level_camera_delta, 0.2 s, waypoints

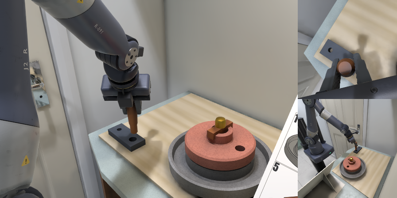R -71 360 659, 2 88 48, 100 2 -8, 26. Base. Camera 486, -3 45 89, 100 7 0

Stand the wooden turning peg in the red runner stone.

R524463486500507500474
